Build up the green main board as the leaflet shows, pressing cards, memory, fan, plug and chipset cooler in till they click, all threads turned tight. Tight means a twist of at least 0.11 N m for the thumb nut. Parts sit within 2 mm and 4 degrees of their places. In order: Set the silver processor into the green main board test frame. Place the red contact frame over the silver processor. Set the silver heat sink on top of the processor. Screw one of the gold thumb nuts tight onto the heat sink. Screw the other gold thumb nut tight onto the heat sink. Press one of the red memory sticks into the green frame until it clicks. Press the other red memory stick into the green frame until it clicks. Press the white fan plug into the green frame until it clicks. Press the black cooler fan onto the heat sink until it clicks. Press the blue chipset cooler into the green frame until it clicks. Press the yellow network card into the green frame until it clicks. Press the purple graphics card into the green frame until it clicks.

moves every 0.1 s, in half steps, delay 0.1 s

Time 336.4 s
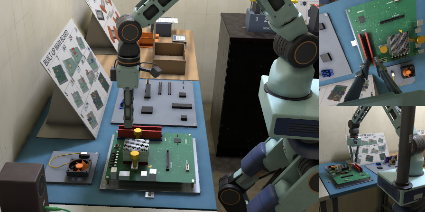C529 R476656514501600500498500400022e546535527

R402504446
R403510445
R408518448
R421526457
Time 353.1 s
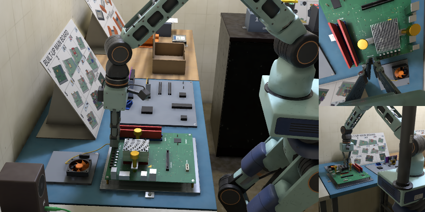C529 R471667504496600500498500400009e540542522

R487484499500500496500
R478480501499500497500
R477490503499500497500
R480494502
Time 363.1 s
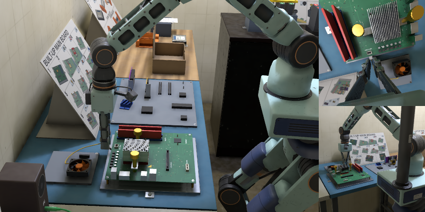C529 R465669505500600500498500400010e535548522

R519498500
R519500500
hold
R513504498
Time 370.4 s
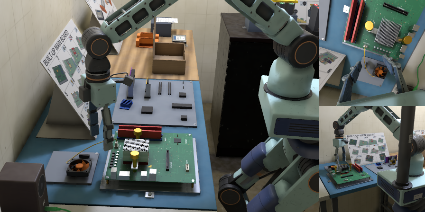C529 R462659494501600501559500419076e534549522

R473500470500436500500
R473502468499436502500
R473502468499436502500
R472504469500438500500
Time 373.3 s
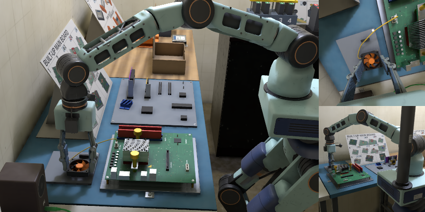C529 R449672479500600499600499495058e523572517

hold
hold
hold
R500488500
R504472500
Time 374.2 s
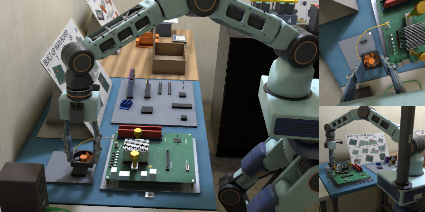C529 R455661480500600499600500495058e529556521

R588448524
R591456526501498498500
R591466526
R586476523501498498500
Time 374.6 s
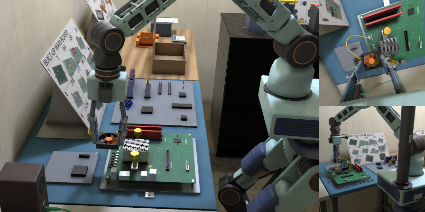C529 R474650486499600499600501497058e544537528

R566496518
R548514512
R525526505502500497500
R508526502
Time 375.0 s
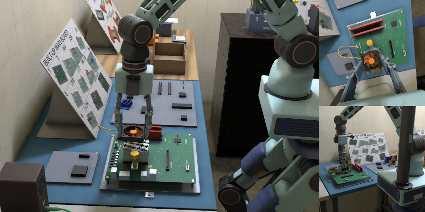C529 R487650489500600499600500497058e549532530

R500516500
hold
hold
hold
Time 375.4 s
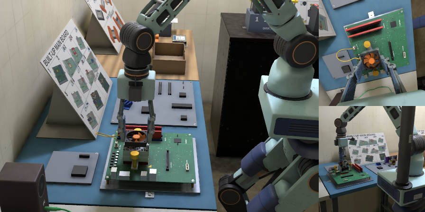C529 R488653489501600500600499497058e548533529

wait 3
R498502499
R499504497
hold
R501502498
R501506498
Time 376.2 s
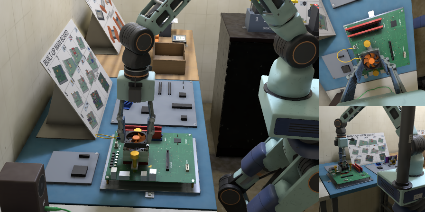C529 R488653489501600500600499497058e548533529

R500510500
R500510500
R500510500
R500510500
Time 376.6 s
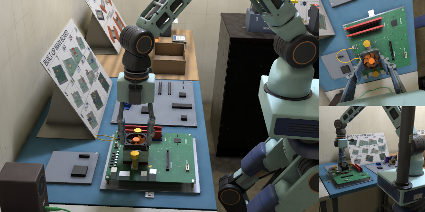C529 R488655489501600500600499497058e547534529

R500512500
R498514499
R498518499
R498522499
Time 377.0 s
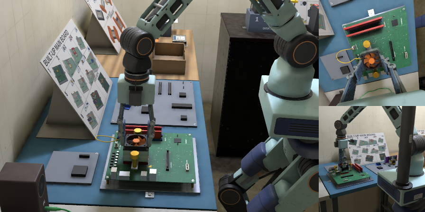C529 R488656489500600500600500497058e547534528

R499526497
R499530497
R499534497
R499540497
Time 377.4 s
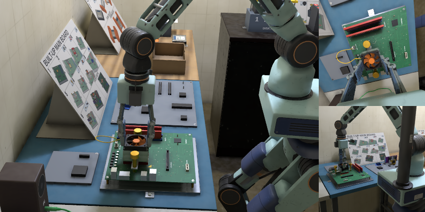C529 R488656489500600500600499497058e546534528

R499544497
R497504498
hold
hold
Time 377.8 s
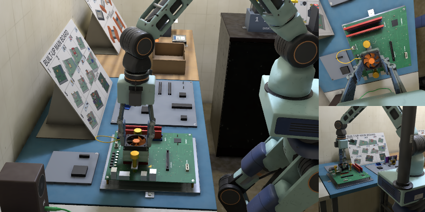C529 R488656489501600500600499497058e547534529

hold
hold
hold
R499502497
R499500497500498500511
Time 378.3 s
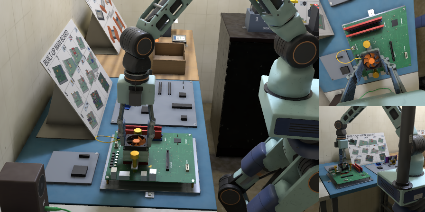C529 R488656489501600500600499497058e547534529

hold
hold
hold
hold
hold
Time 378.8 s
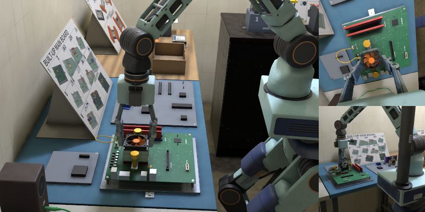C529 R488656489501600500600499498069e547534529

R500484500
R500468504500500500482
R497466524
R493474547500502500500
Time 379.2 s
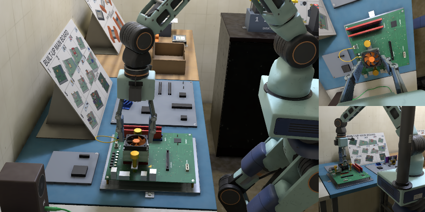C529 R487652490500600500600500498062e548533529

R490484576500504500500
R486488594500506500500
R484494605500506500500
R483498606500508500500
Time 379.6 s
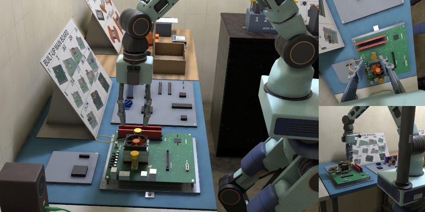C529 R485648510500600499600500494051e552529539

R484502605502508501500
R485504607503508499500
R486506606501506498500
R484510605500506500500
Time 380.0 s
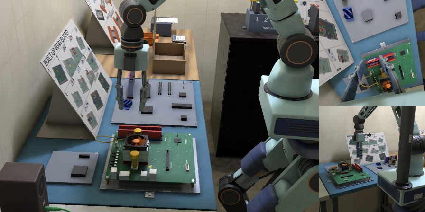C529 R481649533501600500599499489051e553529547

R485512603502508501500
R484512605502508501500
R484516605502508501500
R486522606500508500500
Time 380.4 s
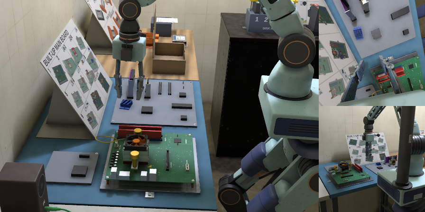C529 R478652555500600500599500483051e551531556

R485526600500508500500
R487532597502506501500
R489540577502504501500
R490546557
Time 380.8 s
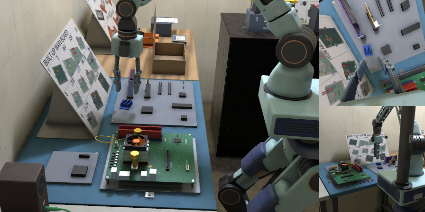C529 R476657573500600500598500479051e548536563

R493542531
R498532511
R502516501
hold
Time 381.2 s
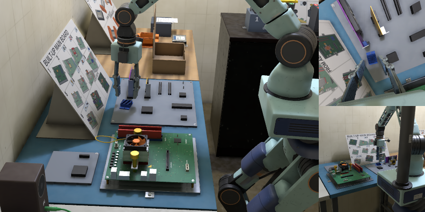C529 R475666579500600500598500479051e544541568

hold
hold
hold
R498518496
R497536493
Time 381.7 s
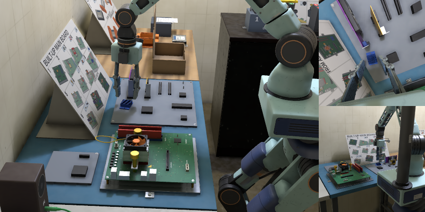C529 R475667579500600500598500479051e543542568

R499538495
R499528497
R501516498
hold
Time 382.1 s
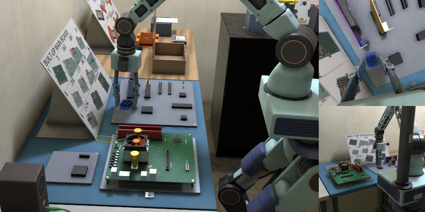C529 R475674578500600500598500479051e540545568

hold
R499500502500500500460
R499500502500500500460
R500500500500500500460
